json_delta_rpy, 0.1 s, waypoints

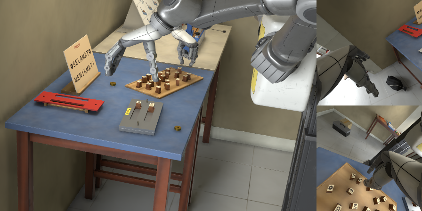R 415 -467 94, 0 0 -100, -96 29 0, 12, tips 15 31 134, 16 71 136, 6 47 80, -11 44 71. L 445 399 333, 0 0 -100, -100 0 0, 104, tips 9 10 133, 25 -112 135, 6 -113 135, -11 -113 131. Base. Camera 152 1683 815, 15 -90 -40, -97 -21 9

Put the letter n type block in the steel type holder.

{"right": {"position": {"x": 0.7, "y": -0.7, "z": -21.2}, "rotation": {"roll": 0.3, "pitch": -0.3, "yaw": -0.3}, "grip": 0.12, "thumb": {"thumb_x": -0.4, "thumb_y": -0.1, "thumb_z": 0.0}, "index": {"index_x": 0.6, "index_y": -0.8, "index_z": -0.1}, "middle": {"middle_x": -0.1, "middle_y": 0.2, "middle_z": 0.3}, "ring": {"ring_x": 0.0, "ring_y": 0.2, "ring_z": -0.1}}, "left": {"position": {"x": 0.8, "y": 0.4, "z": -0.5}}}
